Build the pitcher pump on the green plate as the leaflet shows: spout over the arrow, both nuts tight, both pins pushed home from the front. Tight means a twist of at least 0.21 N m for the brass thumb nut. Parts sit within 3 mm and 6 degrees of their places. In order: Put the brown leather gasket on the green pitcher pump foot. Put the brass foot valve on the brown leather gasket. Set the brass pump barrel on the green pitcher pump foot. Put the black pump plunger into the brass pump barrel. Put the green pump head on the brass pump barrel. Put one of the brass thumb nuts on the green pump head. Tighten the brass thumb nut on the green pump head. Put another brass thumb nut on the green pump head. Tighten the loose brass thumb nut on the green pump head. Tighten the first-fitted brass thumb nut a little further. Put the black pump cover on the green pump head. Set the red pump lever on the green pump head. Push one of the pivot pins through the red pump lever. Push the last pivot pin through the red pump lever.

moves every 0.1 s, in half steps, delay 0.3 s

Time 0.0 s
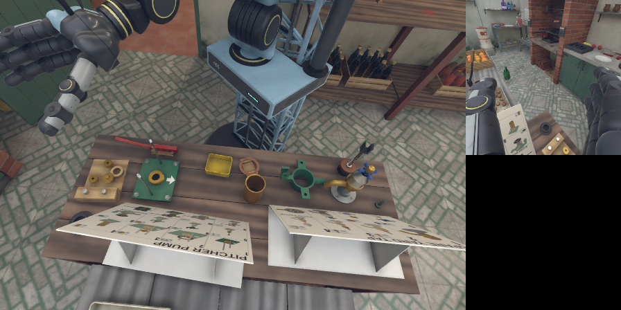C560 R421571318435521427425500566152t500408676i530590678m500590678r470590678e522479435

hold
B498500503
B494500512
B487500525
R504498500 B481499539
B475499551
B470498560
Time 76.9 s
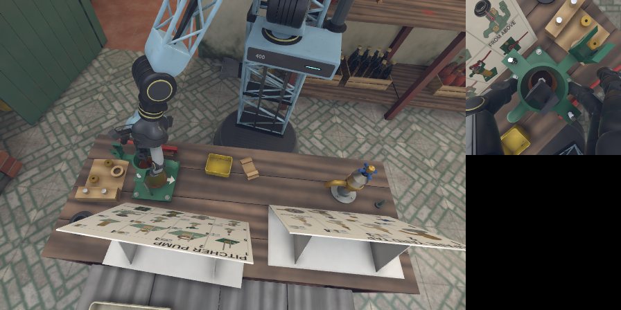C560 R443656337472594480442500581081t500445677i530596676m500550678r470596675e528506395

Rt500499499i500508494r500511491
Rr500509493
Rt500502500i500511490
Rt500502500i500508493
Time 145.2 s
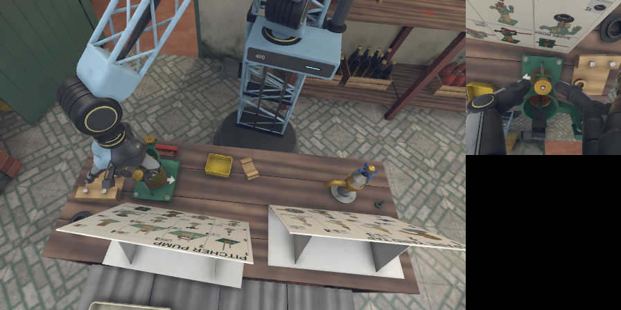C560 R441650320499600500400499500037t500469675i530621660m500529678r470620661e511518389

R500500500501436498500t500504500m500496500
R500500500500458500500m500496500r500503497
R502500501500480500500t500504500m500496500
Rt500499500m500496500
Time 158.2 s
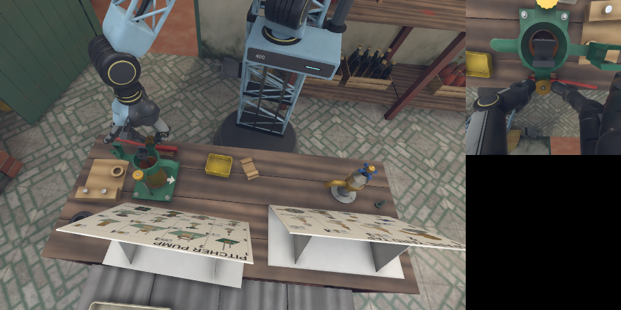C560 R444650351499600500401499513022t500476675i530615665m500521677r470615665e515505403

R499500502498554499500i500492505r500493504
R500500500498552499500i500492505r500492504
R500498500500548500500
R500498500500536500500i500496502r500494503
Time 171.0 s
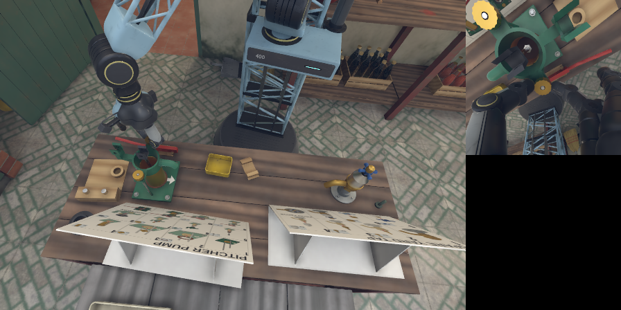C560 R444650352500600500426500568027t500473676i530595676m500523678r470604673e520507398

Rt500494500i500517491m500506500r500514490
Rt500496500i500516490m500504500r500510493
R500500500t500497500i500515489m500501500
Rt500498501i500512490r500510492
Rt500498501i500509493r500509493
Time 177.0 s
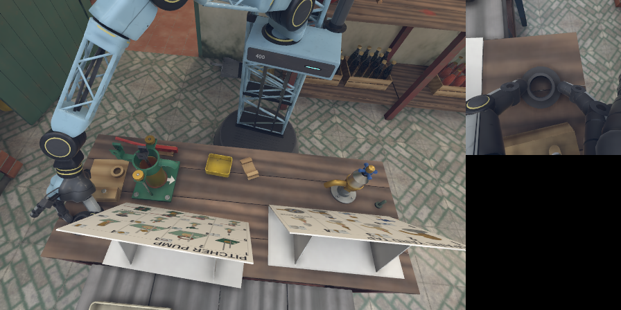C560 R389688298487585448403500525050t500461675i530618663m500534678r470618662e465558396

Ri500492505r500492505
Ri500492505r500492505
R502500501i500492505r500492505
R502494501i500492505r500492505
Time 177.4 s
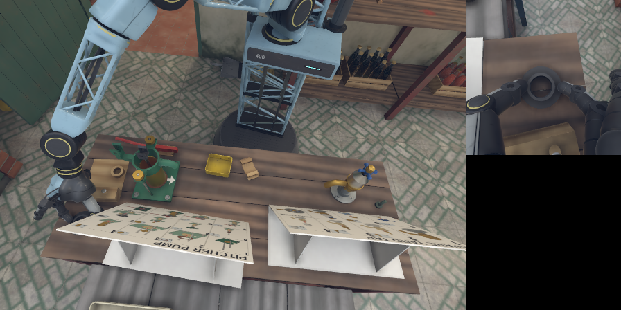C560 R389688298487585448403500525050t500462675i530608669m500535678r470608669e465558396

R502478501500502500500i500494503r500492504
R504456502500504500500t500514497m500477493
R510434507500506500500
R520418514500506500500i500497501r500498501
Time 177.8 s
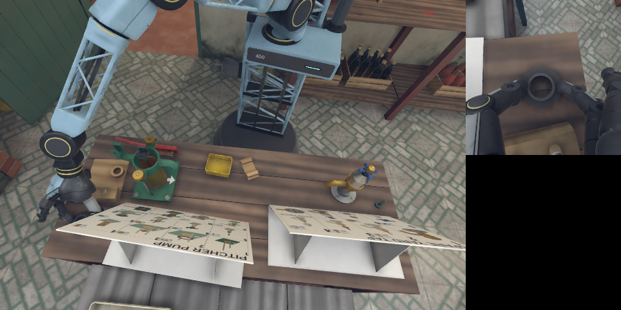C560 R389687298487585449403500525049t500462675i530599675m500534678r470599675e465557396

R533408520500508500500
R542404529500510500500
R551406538500510500500
R555408542500510500500
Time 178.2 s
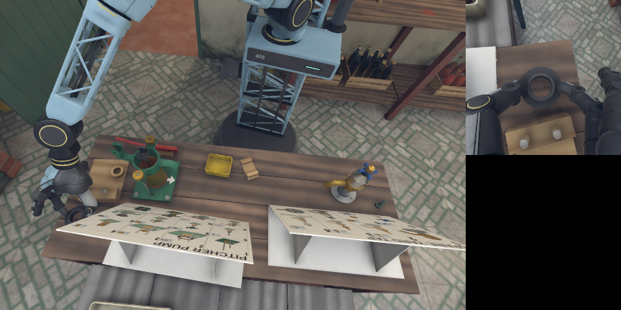C560 R393672300484585449404500529049t500462675i530595676m500534678r470595676e472543399

R559410544503510499500
R560410542503512499500
R562412543503512499500
R562416545500510500500
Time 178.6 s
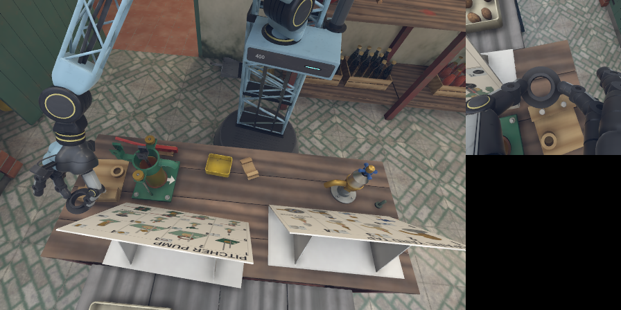C560 R403654308480584450407500537049t500462675i530595676m500534678r470595676e484524405

R567426550500510500500
R572436552503510499500
R579446558503512499500
R584454560503512499500
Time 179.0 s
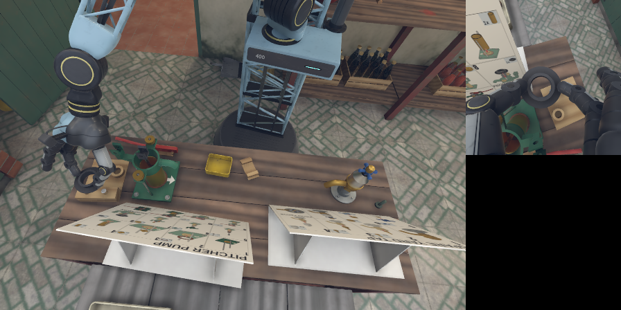C560 R416637317476584452410499544049t500462675i530595676m500534678r470595676e500507412

R583468562501510498500
R577482557500510500500
R562500547502510501500
R546512533503510499500
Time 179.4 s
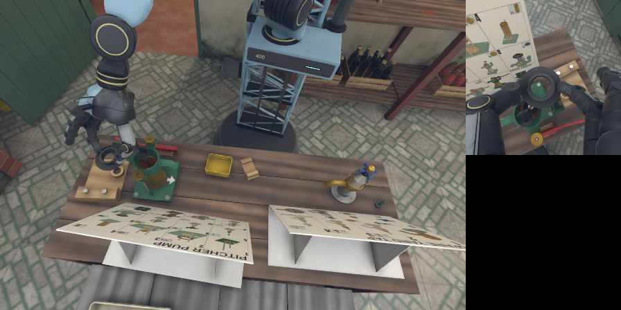C560 R432628329472584454414499551049t500462675i530595676m500534678r470595676e516495421

R530522521
R514526513503504499500
R504520506
R502510501500502500500
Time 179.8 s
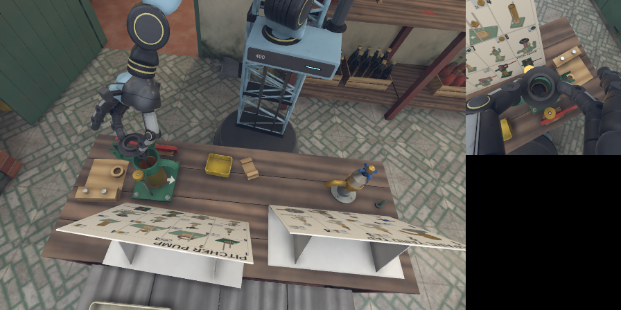C560 R442630337469585456417499556049t500462675i530595676m500534678r470595676e523491425

hold
hold
hold
R501504498
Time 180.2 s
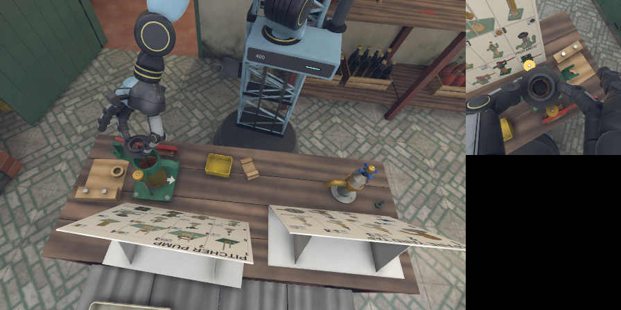C560 R442632338469585457418499557049t500462675i530595676m500534678r470595676e523492425

R503510499501500498500
R503518499
R503524499
R502532501
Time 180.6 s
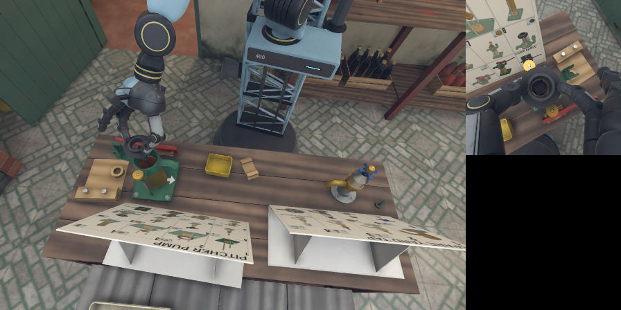C560 R442633338469585457418499557049t500462675i530595676m500534678r470595676e522492424

R502540501501500498500
R500542500
R501538498
R500532500
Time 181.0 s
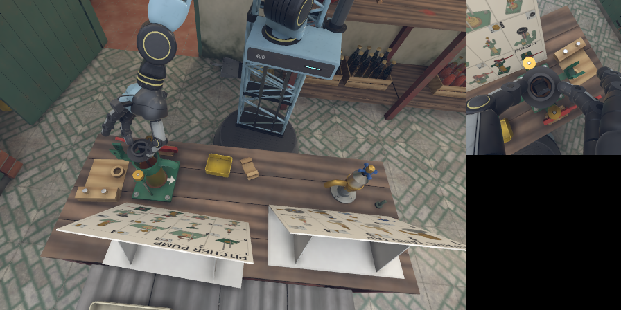C560 R443640337470585458418499557049t500462675i530595676m500534678r470595676e517494422

R500526500
R499520502
R502514501
R502508501
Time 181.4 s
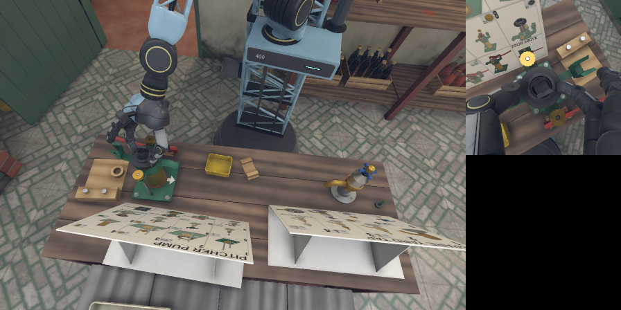C560 R443647337470586458418499557049t500462675i530595676m500534678r470595676e510497422

R502504501
hold
hold
hold
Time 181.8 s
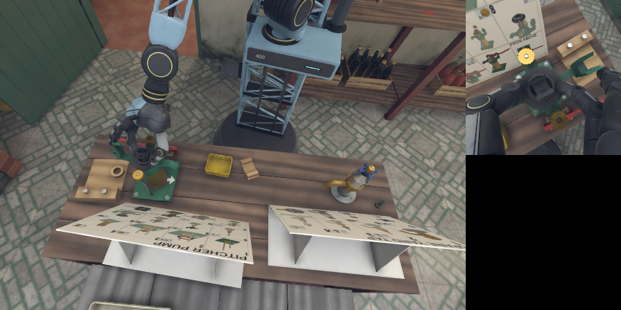C560 R443649337470586458418499557049t500462675i530595676m500534678r470595676e508498422

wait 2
R500500500i500501500r500501499
Rt500508499i500510495m500486497r500510495
Rt500500501i500517491m500499499r500517491
Rt500496501i500521487m500506500r500522487
Rt500496500i500517488m500507500r500517488
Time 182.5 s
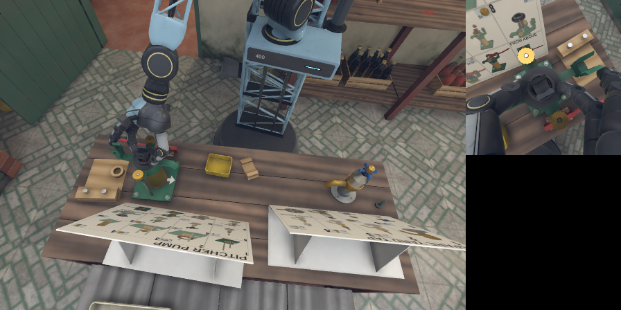C560 R443650337470586458418499557049t500462675i530596676m500534678r470595676e507499422

Rt500495500i500513490r500512491
Ri500509493m500502500
Rt500497500
R500496500r500505496
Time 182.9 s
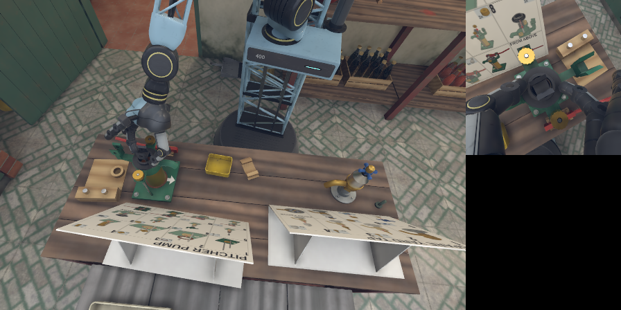C560 R443649337470586458418499557058t500459676i530618662m500540678r470618663e507499422

R500484500r500505496
R500474500t500501500r500503497
R500480500
Rr500502498
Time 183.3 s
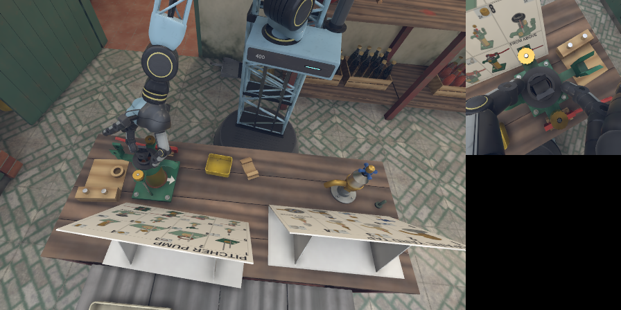C560 R443649337470586458418500557062t500456676i530623658m500541678r470623659e509498422

hold
hold
R502488501
R502476501
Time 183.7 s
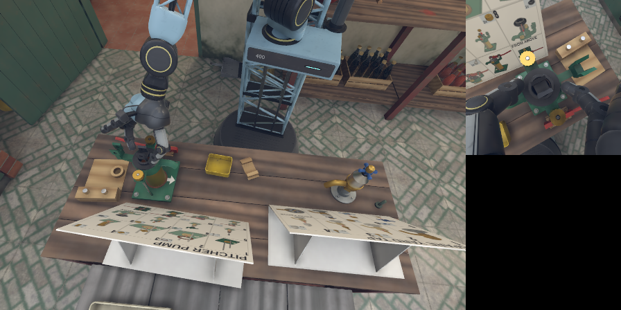C560 R443646337470586458418500557061t500456676i530623658m500541678r470622659e511497422

R505462507499504502500
R512454517498508504500t500502500m500498500r500502498
R526452530496516503500t500505500m500495500
R534458545496522505500t500508500m500492500
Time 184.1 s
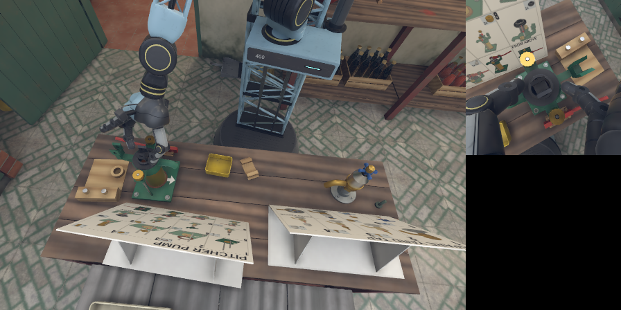C560 R443643337470585458418500558061t500457676i530623658m500541678r470623659e515495422

R540480559494530508500t500511500m500490500r500502498
R543506572491538509500t500512500m500489500
R542536578491544509500t500501500m500498500e536492499
R538556578492546512500t500506499i500499500m500491498r500501499e516504476
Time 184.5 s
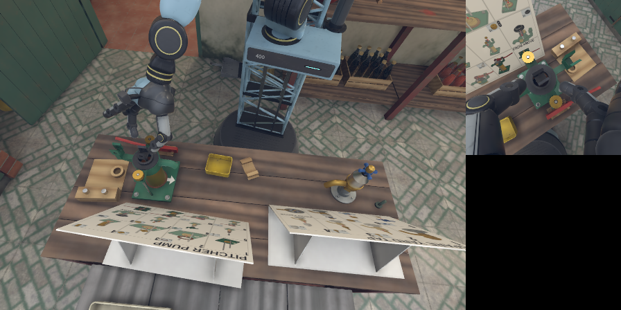C560 R448634344462583459426499567050t500462676i530623658m500535678r470622659e529489427

R532572571494544513500t500502500i500501498m500498500r500503497
R523580569496546513500t500505500m500496500
R505584554496546513500t500501500
R491586538498544514500t500506498i500503497m500490497r500501499
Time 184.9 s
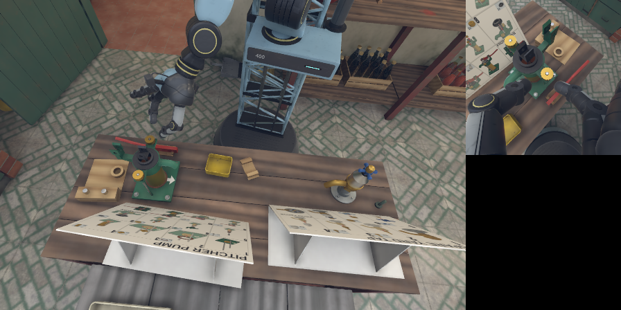C560 R456641359446578468449500586034t500469676i530621660m500526677r470621660e532489425

R473584520498542514500t500502500i500505495m500499500r500504496e448574391
R459582507498540513500t500504499i500505496m500496499r500503497e441582396
R453576497499538511500t500499501i500506494m500504502r500505496e448584404
R455570492499534511500t500499501i500505496
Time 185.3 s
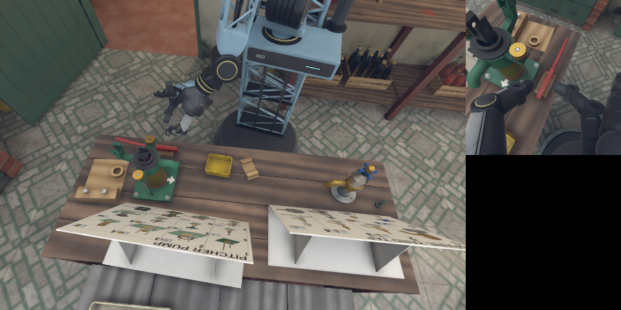C560 R455657370432571484477500597024t500473675i530618662m500520676r470620661e525500406

R464554492500526509500t500499501i500505496
R474538494501518507500
R484520497500510504500i500503497
hold
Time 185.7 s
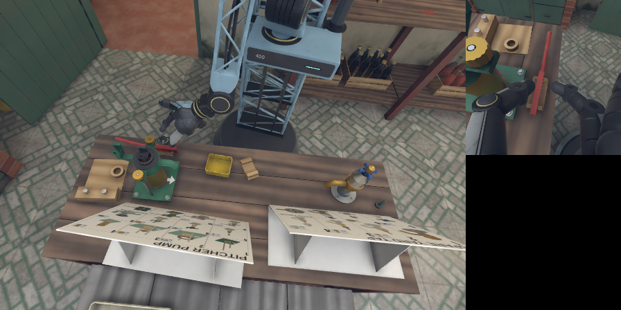C560 R446672370425566502502500600026t500474676i530621660m500523678r470624658e517516388

hold
R500500500500500500500
R500500500
R500502500
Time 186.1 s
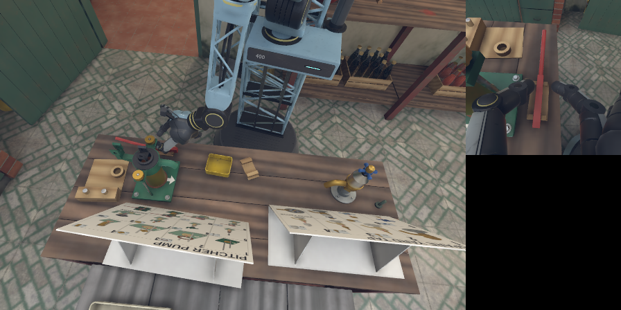C560 R443676369423564507509500600027t500473676i530625657m500523678r470625657e516519385

R500506500
R499516497
R499530493
R497538492
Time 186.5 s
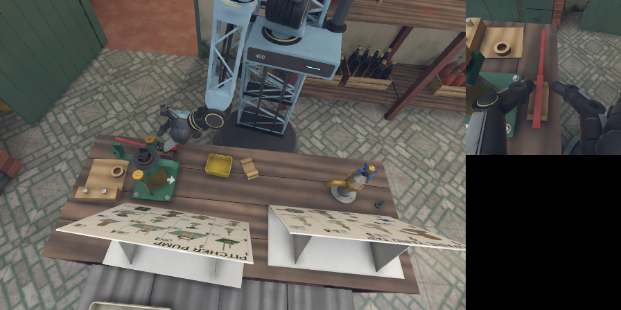C560 R443676369423564507509500600027t500473676i530625657m500523678r470625657e516520385

R499540493499500497500
R500534496
R501524498
R499516497
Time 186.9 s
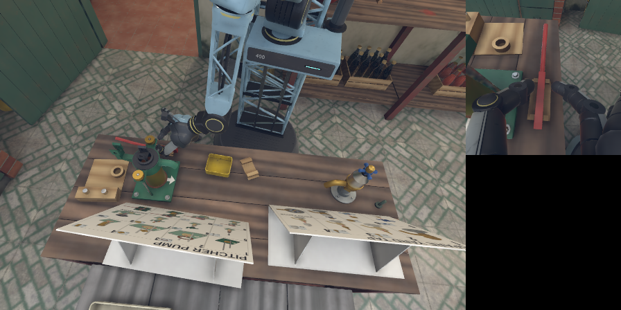C560 R443682368423564507509500600027t500473676i530625657m500523678r470625657e513525380

hold
hold
Rm500499500
Rt500504500m500496500
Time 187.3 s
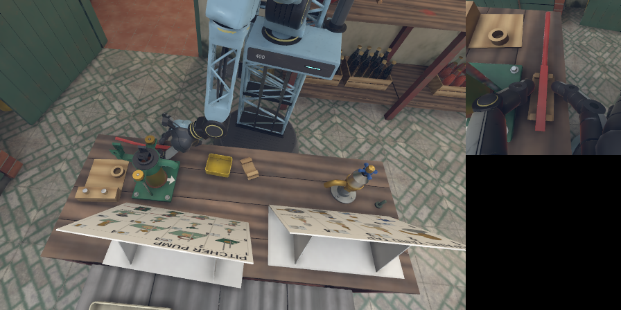C560 R443687368424565507509500600027t500473676i530625657m500523678r470625657e512528378

Rt500505500m500495500
Rt500505500m500495500
Rt500505500m500495500
Rt500505500m500495500
Rt500505500m500495500
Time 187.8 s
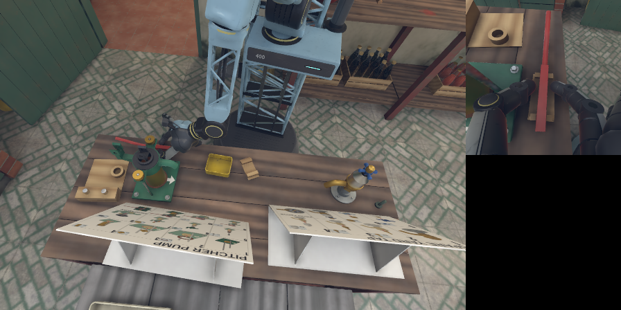C560 R443687368424565507509500600020t500477676i530625657m500520678r470625657e512528379

Rt500505500m500499500
Rt500505498i500499501m500490496r500499501
Rt500515493i500493506m500475488r500496504
Rt500523488m500462478r500493506
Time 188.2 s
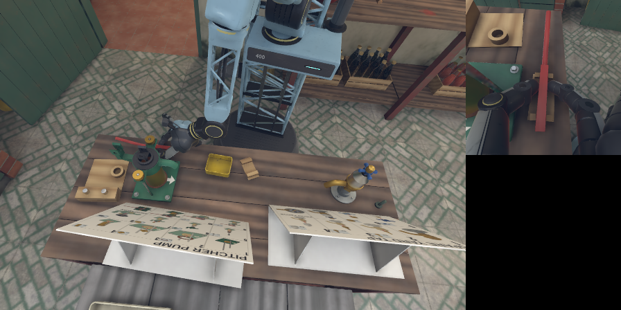C560 R443687368424565507509500600011t500482676i530625657m500516679r470625657e512528379

Rt500525487i500492506m500461477r500492507
R500500500i500492506m500460477r500492506
Ri500492506r500492506
Ri500492505r500492506
Ri500492505r500492505
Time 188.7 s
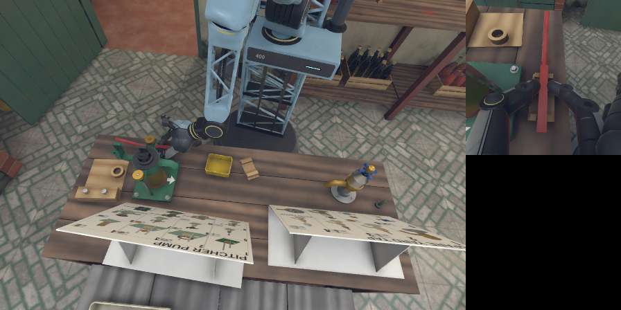C560 R443687368424565507509500600007t500484675i530617663m500514678r470618663e512528378

Ri500492505
Ri500492505r500497502
Ri500492505r500495502
hold
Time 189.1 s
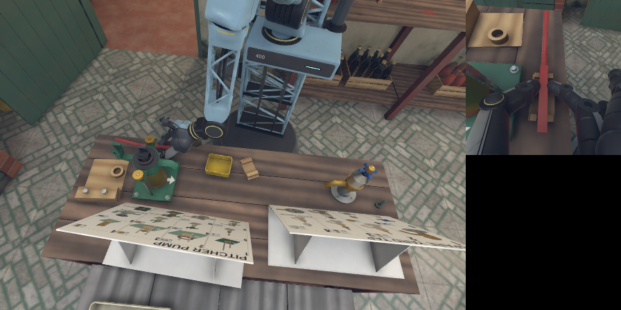C560 R443687368424565507509500600007t500484675i530607670m500514678r470607671e512528378

R500498500
R502494501i500499500r500495502
R504486502r500494503
R511470505
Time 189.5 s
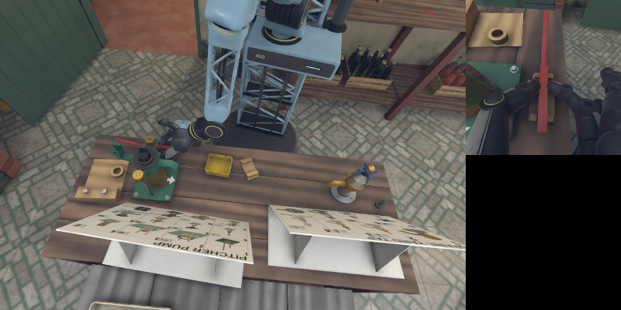C560 R443687368424565507509500600007t500484675i530599675m500514678r470601673e512528378

R520454510i500498501
R532434516
R543422521
R552412525
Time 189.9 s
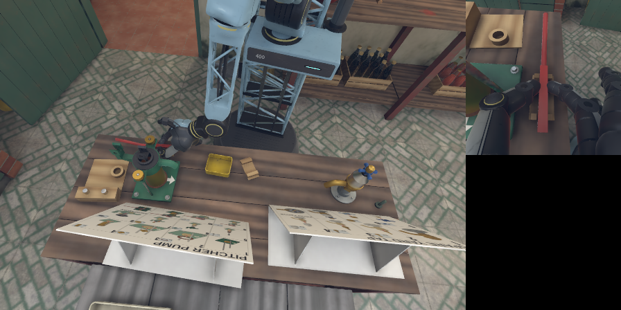C560 R444683368424565506509500600007t500484675i530598675m500514678r470595676e514524382

R558410528502502501500
R552410525
R543414516
R521418499
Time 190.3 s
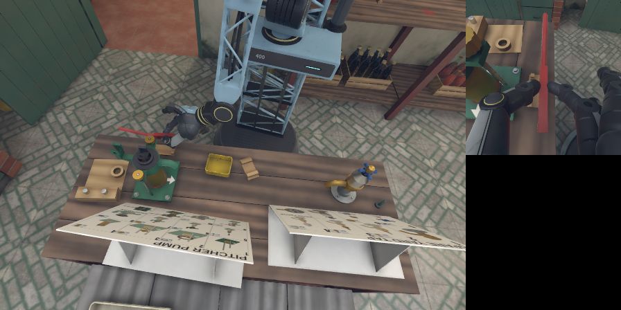C560 R453668373424565506508500600007t500484675i530596676m500514678r470595676e524509393

R501424479
R475430455502502501500
R458436440
R443438428
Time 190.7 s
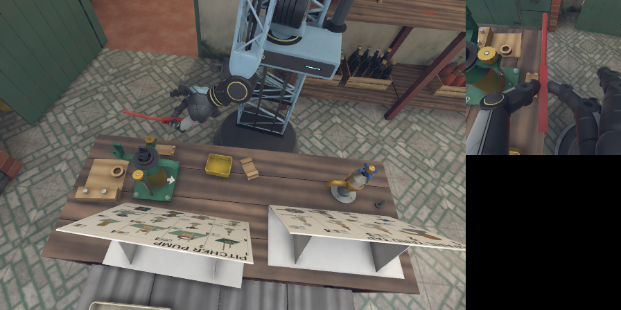C560 R460651375424565507509500600007t500484675i530596676m500514678r470595676e533497408

R440438427
R440438427501500503500
R440440427
R442442426
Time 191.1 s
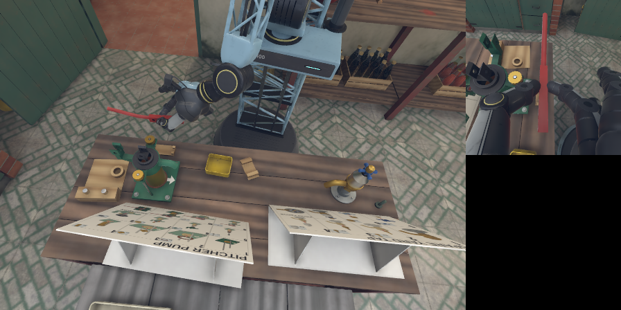C560 R452638362424565508510499600007t500484675i530596676m500514678r470595676e532495411

R443448428
R450466438
R460490450
R474514466
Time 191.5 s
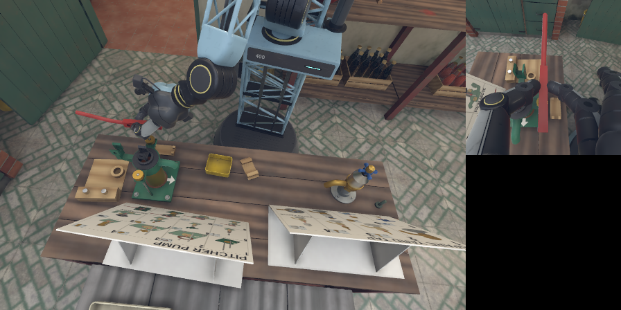C560 R440627347424565509510498599007t500484675i530596676m500514678r470595676e529497410

R484526479
R494530490
R497526496
R502514501
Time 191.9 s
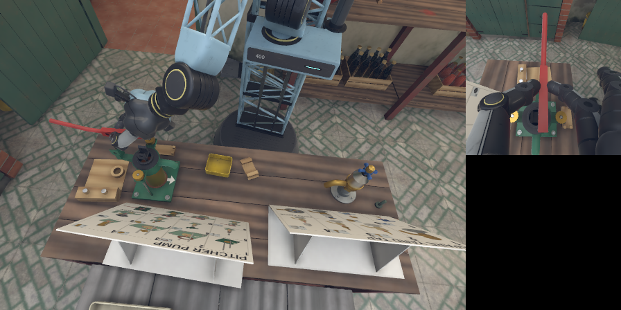C560 R432626338424565509510498599007t500484675i530596676m500514678r470595676e525501404

R501502503500500500500
hold
hold
hold
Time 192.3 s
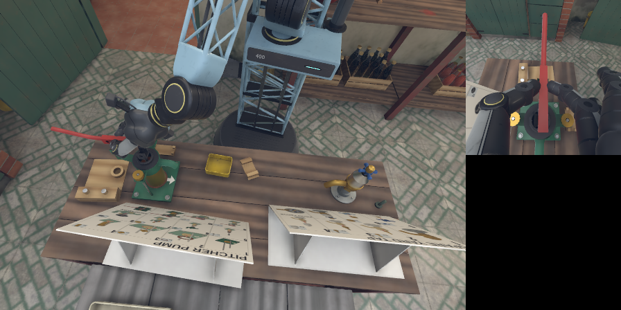C560 R432630337424564508510499600007t500484675i530596676m500514678r470595676e524503402

R503504499501500503500
R503510499502502505500
R504520497502502505500
R504528497502502505500
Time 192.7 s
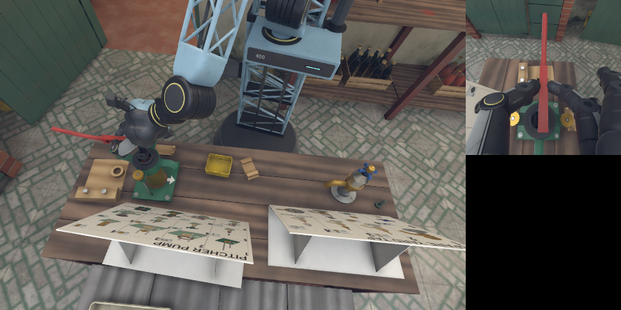C560 R432630337424564509510498600007t500484675i530596676m500514678r470595676e524503401

R503534499502502505500
R503536499
R503534499
R502528501
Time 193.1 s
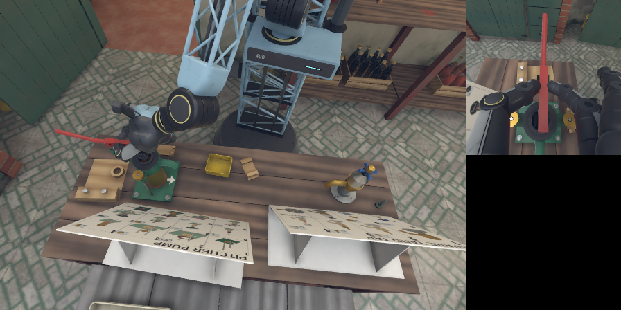C560 R432636337422561510511497599007t500484675i530596676m500514678r470595676e524506396

R500522500
R500516500
R500510500
R500506500
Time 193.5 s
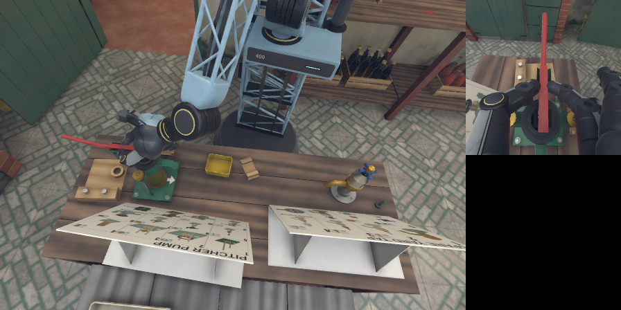C560 R432642337421561511512497599007t500484675i530596676m500514678r470595676e523510392

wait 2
R500504500t500512495m500478490
Rt500499500m500499500
Rm500501500
hold
Rt500499500
Rm500500499
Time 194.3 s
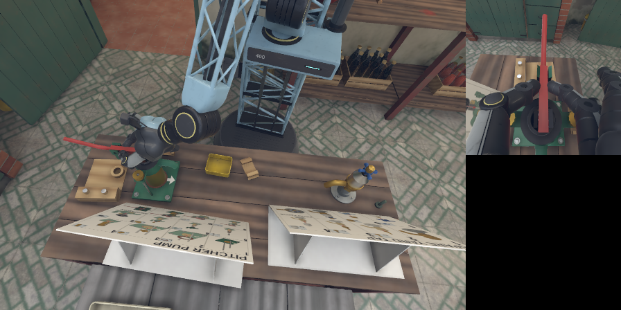C560 R433643337421561511512497599010t500483675i530596676m500516678r470595676e523511392

Rt500495500i500502499m500504500r500502499
Rt500490500i500515492m500509500r500515492
Ri500517490r500519489
Rt500495501i500516490m500504500r500522486
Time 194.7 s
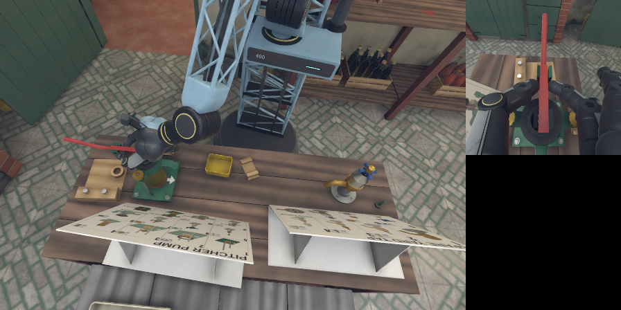C560 R432644337421561511512497599014t500481675i530596676m500518678r470595676e523511391

Ri500513490r500515489
Ri500512490r500510492
Rt500501500i500509493r500505495
Rr500503497
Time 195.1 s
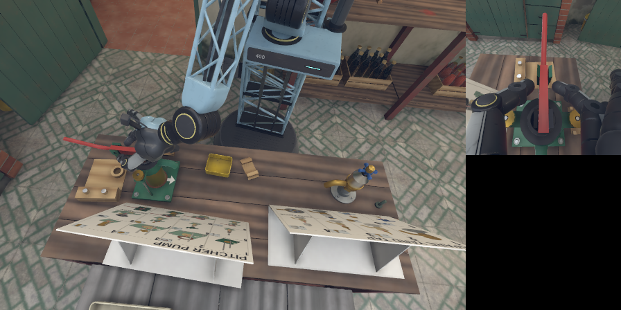C560 R432644337421561511512497599029t500473676i530615665m500525678r470619662e523511391

Ri500502498r500502498
hold
Ri500501499
R500498500i500503497
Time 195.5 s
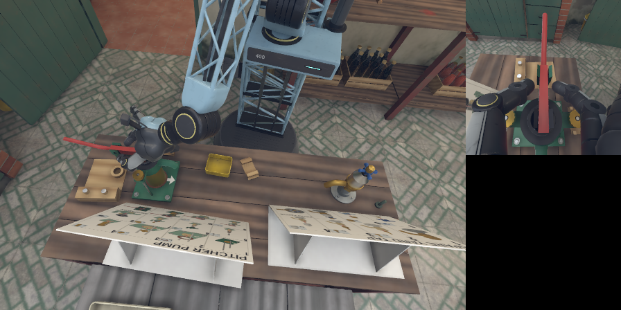C560 R432644337421561511512497599028t500473676i530624657m500525678r470624657e523511391

R500490500i500503497
R500476500i500504496
R501454503500496500500i500503497
R499438506500488500500t500498500i500503497m500502500
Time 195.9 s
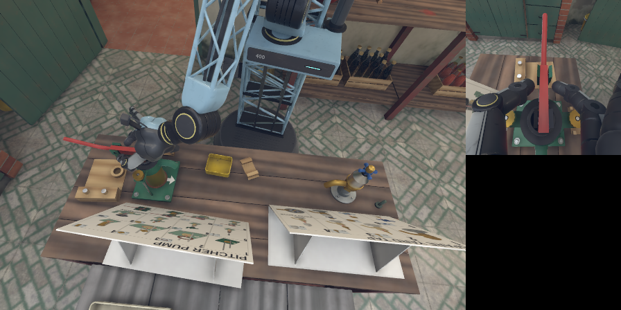C560 R432643337421561511511497599028t500473676i530621660m500525678r470624657e523510392

R498436519499478502500
R497448530499470502500i500503497
R498478541499466502500i500503497
R498502546499468502500i500503497e515472543
